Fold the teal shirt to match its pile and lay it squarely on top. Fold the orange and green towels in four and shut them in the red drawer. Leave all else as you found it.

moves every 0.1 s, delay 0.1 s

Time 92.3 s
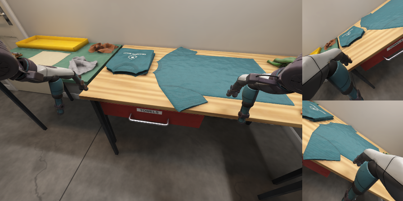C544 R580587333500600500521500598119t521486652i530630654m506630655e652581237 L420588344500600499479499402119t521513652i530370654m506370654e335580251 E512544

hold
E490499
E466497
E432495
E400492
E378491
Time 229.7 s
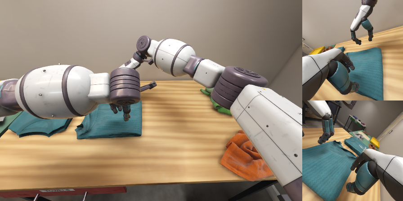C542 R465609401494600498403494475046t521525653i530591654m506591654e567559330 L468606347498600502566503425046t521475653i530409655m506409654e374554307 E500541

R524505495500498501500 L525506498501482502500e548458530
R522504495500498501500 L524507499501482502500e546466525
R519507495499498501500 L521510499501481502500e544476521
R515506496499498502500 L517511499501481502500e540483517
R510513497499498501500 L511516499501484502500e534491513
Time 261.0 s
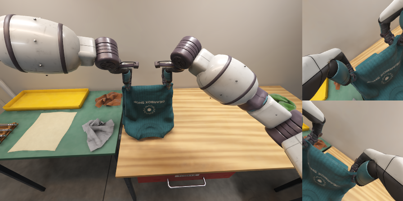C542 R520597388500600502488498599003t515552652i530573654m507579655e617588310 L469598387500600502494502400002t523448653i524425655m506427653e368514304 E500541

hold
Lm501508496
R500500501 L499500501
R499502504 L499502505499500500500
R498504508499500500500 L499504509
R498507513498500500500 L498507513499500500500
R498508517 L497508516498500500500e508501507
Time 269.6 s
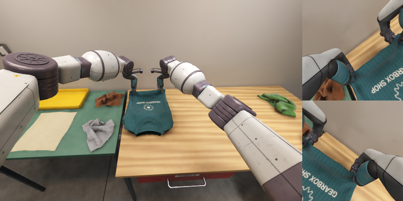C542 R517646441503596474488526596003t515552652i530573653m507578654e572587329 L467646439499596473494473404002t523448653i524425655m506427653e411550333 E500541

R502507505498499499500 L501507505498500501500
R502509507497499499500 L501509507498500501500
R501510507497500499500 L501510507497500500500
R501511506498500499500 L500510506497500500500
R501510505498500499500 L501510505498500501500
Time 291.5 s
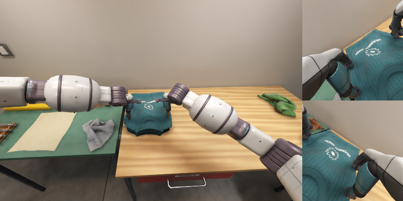C542 R525648395500600500497500600077t521509653i530606654m506606654e616609297 L465648392500600500503500400075t521490653i530394655m506394654e371549312 E500541

R507485498 L494485498500503500500
R512485497500498500500 L489486498500504500500
R518485494500497500500 L484485497500504500500
R524489491500497500500e523488487 L479489494500505500500
R529492488500497500500e527487483 L474491493500505500500
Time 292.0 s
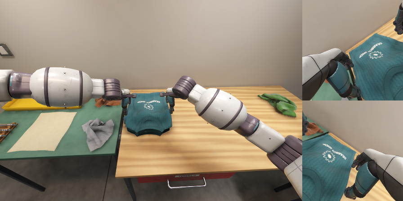C542 R530639393500600500494500600077t521509653i530606654m506606654e621605296 L460639390500600500498500400075t521490653i530394655m506394654e366543307 E500541

R532493488 L472493493500504500500
R529497489499498500500 L475497494499503500500
R522498493 L481499496500503500500
R512499497 L490499499
L497501499
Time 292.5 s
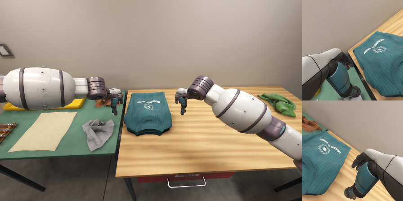C542 R544636388500600500490500599077t521509653i530606654m506606654e634600287 L448636388500600501490501400075t521490653i530394655m506394654e356541297 E500541

hold
R500500500
hold
B500499500
B500497500
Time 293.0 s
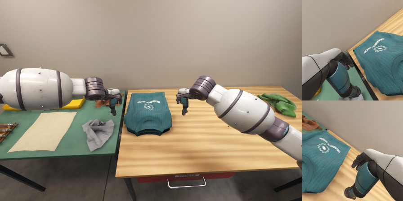C542 R546636388500600500490500599077t521509653i530606654m506606654e634600286 L447636387500600501490501400075t521490653i530394655m506394654e355541296 E500541

B500495500
B500493500
B500490500
B500488500
B500486500
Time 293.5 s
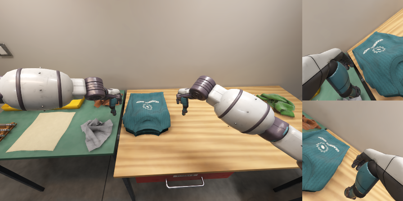C542 R546636388500600499490501599077t521509653i530606654m506606654e635600286 L447636387500600501490501400075t521490653i530394655m506394654e356541296 E500541

B499485500
B499483500
B500481500
R500500500 B500479500
B500477500
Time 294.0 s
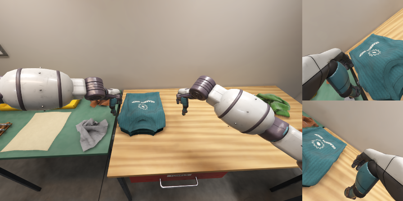C542 R546636388500600500490500599077t521509653i530606654m506606654e635600286 L447636387500600501490501400075t521490653i530394655m506394654e356541297 E500541

B500475500
B500473500
B499472500
B499470500
B499469500
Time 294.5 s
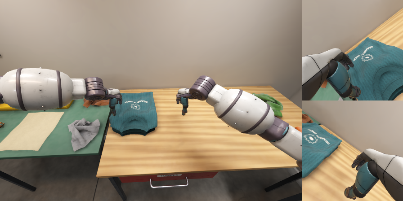C542 R545636388500600499490501599077t521509653i530606654m506606654e634600286 L447636387500600500490501400075t521490653i530394655m506394654e355541296 E500541

B500468500
B500466500
L500500501 B500465500
B499464500
B499463500
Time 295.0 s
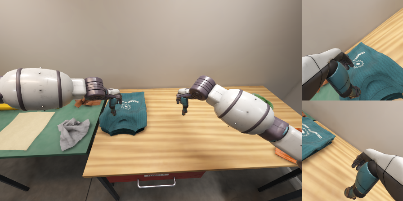C542 R545636388500600499490501599077t521509653i530606654m506606654e634600286 L447636387500600500490500400075t521490653i530394655m506394654e355541296 E500541

B499462500
B500461500
B500461500
B500460500
B499459500
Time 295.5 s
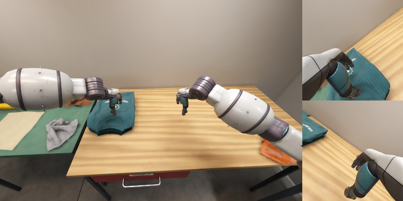C542 R545636388500600500490500599077t521509653i530606654m506606654e634600286 L447636388500600501490501400075t521490653i530394655m506394654e355541297 E500541

B499459500
B499459500
B499459500
B500459501
B500459501
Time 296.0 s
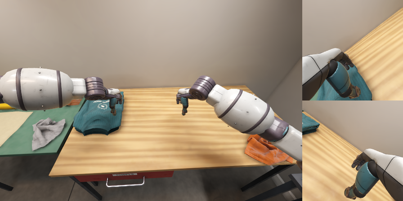C542 R545636388500600500490500599077t521509653i530606654m506606654e634600286 L447636388500600501490501400075t521490653i530394655m506394654e355541297 E500541

B499459500
B499459499
B499459500
B500460500
B500461500
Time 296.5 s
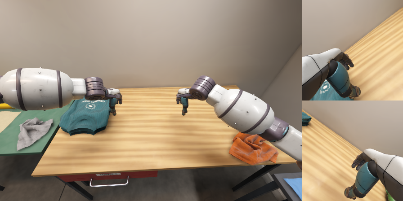C542 R545636388500600500490500599077t521509653i530606654m506606654e634600286 L447636388500600501490501400075t521490653i530394655m506394654e355541297 E500541

B500462500
B499462500
B499463500
B499464500
B500465500
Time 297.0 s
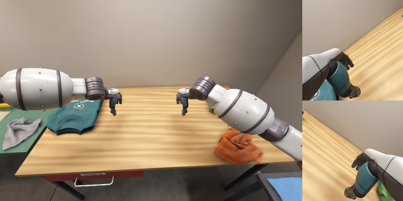C542 R545636388500600499490501599077t521509653i530606654m506606654e634600286 L447636387500600500490500400075t521490653i530394655m506394654e355541297 E500541

B500467500
B500468500
B499469500
B499471500
B499473500
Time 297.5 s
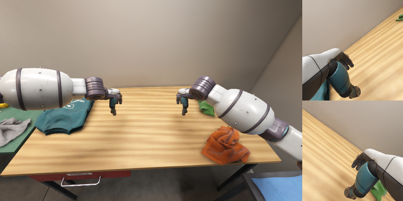C542 R545636388500600499490501599077t521509653i530606654m506606654e634600286 L447636387500600500490500400075t521490653i530394655m506394654e355541296 E500541

B500474500
B500475500
B500477500
B500479500
B500481500
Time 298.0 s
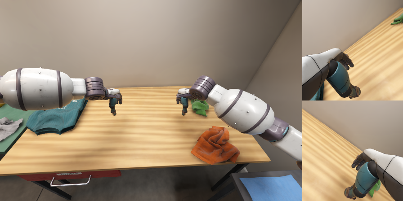C542 R545636388500600499490501599077t521509653i530606654m506606654e634600286 L447636387500600500490500400075t521490653i530394655m506394654e355541296 E500541

B499483500
B499486500
B500488501
B500489500
B500491500
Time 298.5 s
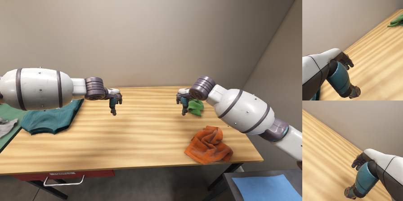C542 R545636388500600500490500599077t521509653i530606654m506606654e634600286 L447636388500600501490501400075t521490653i530394655m506394654e355541297 E500541

B500493500
B500495500
hold
hold
hold
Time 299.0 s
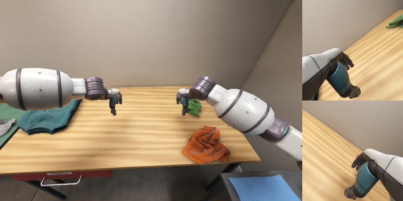C542 R545636388500600500490500599077t521509653i530606654m506606654e634600286 L447636388500600501490501400075t521490653i530394655m506394654e355541297 E500541

hold
hold
hold
E498501
E482507
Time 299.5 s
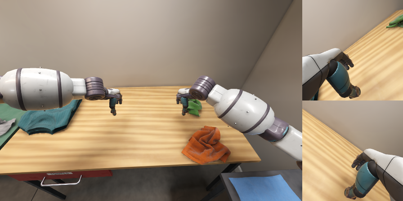C542 R545636388500600500490500599077t521509653i530606654m506606654e634600286 L447636387500600501490501400075t521490653i530394655m506394654e355541297 E500541

E455516
E430525
E424528
E441522
hold
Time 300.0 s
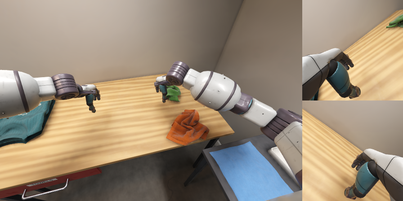C546 R508634395500600500467500594077t521509653i530606654m506606654e618598317 L412635372500600501513501401075t521490653i530394655m506394654e344539263 E487546

hold
hold
hold
hold
hold
R510498501500497500500t500501500i500499500 L509500498500503500500t500497500m500501500
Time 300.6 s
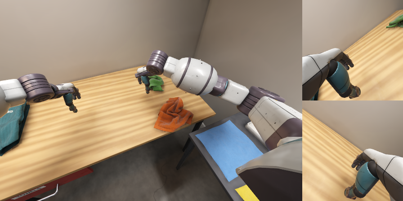C549 R489634395500600500456500590077t521509653i530606654m506606654e607597330 L396634361500600501525501403075t521490653i530394655m506394654e341538245 E480549

R522496502500494500500t500505500i500495500m500496500 L520500497500506500500t500493500i500504500m500504500
R535495504500490500500t500508500i500492500m500492500 L533500495500510500500t500490500i500507500m500508500
R543494504500487500500t500511500i500489500m500490500 L543501494500513500500t500489500i500510500m500510500e505498513
R547494504500486501500t500511500i500489500m500489500 L546502493500514500500t500489500i500511500m500511500e507497516
R546495503500486501500t500510500i500489500m500489500 L546502493500514500500t500491500i500512500m500511500e507499516
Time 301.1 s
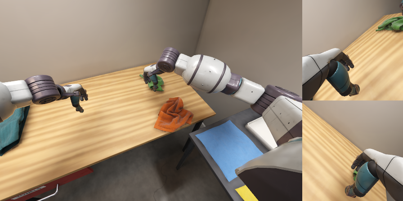C549 R501632397501600500444501583062t521516653i530598654m506599654e619591326 L408634359500600501511501401059t521481653i530400655m506401655e342539248 E480549

R544495503500486500500t500509500i500496500m500490500 L544503494500515500500t500502500i500501500m500501500e508500518
R543496501499486500500t500502500i500496500m500495500 L544505493499515500500t501493499i500506499m500503499e509501520
R542497501499486500500t500502500i500497500m500497500 L543505494499514500500t500502500i500502500m500502500e510501520
R541497501500486500500t500499500i500501500m500501500 L544503494500514499500t500497500i500505500m500505500e512500521
R539498499500486500500t500507499i500497500m500498500 L545504494500514499500t500501500i500500501m500501500e513500522
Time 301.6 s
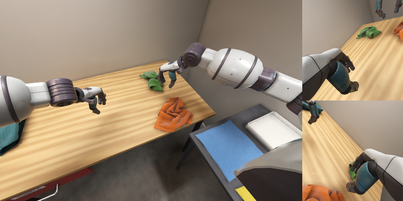C549 R525629397501600500425500566041t522526653i529588654m506587654e638578315 L432636356499600500485500401041t522472653i530411654m506410654e347538258 E480549

R538499498499486500500t500501500i500499500m500499500 L544506494499514500500t501485498i500509498m500504499e514502524
R536497498499486500500t500501500i500499500m500499500 L543505495500514500500t500500501i500502500m500501500e515501525
R534500496499486500500t500508499i500495499m500497499 L543507494500514499500t500502501m500500501e516500525
R533500495500486500500t500501500i501500500m500501500 L544506494500515499500t499505501m500500501
R532498496500486500500t500503500i500498500m500499500 L544504495500515500500
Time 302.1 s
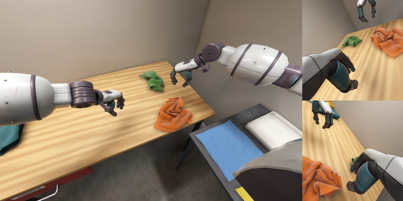C549 R544629396500600500410500544036t522530653i529586654m506586654e648568307 L456639352500600500459500409035t521470653i530415654m506413654e355539271 E480549

R531501494499486500500t500496501i500502501m500502501 L545506493499515500500t500499500
R530503493499486500500 L546507493499515499500e525499529
R529503491499485500500 L548507493500515499500e528498530
R528505490500485500500t500499500 L550508492500515500500
R527506490500485500500 L550509492500515500500
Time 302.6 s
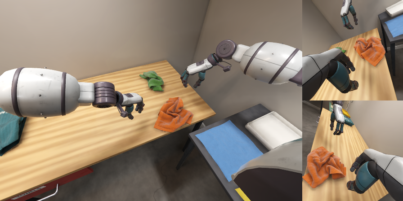C549 R561629392500600500402500519036t522530653i530586655m506586655e653563301 L481642349500600500436500424036t521470653i530414655m506413655e368538286 E480549

R526507489499485499500 L548510494500515499500
R524506489499485499500 L542512496500516499500e535497527
R523507489500485499500 L536514497500515500500e536493526
R521507490500486499500 L528519500500512500500e532497522
R519507491499486500500 L521525502500509499500
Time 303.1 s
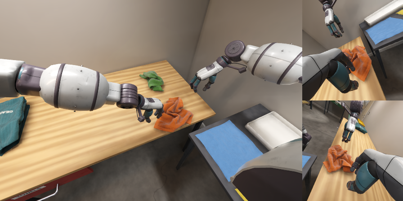C549 R574632387500600501400500491036t522530653i530586655m506586655e655560298 L505648346499600500417499445036t521470653i530414655m506413655e386537302 E480549

R514504494499488500500 L513525504500505499500
R508503497500492499500 L506523503
R503501498500496499500 L501514501
R501500499 L500505500
hold
